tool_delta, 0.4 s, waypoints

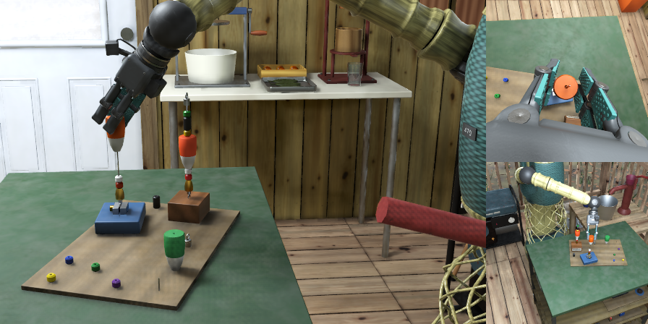R -258 291 1214, -56 80 21, 35 0 94, 36. Camera 531, 0 30 95, 100 0 0

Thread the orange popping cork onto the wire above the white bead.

R468500541500500500521
